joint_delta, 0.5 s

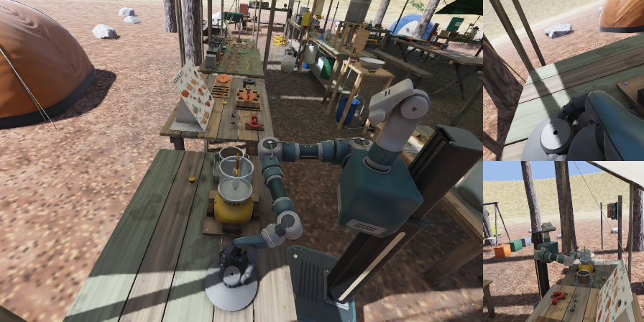R joints 82 -8 -102 108 -164 77 -22, 391 339 784, 13 80 -59, 99 -15 1, 48, tips 15 15 124, 24 78 125, 6 78 125, -10 40 64, -21 39 58. Torso joints 481. Camera 329 628 1441, 19 -76 -62, -95 -30 8

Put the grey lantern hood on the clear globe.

R535507636528593556400484t503536490i498481496m499482495r500500496l501500497 T504
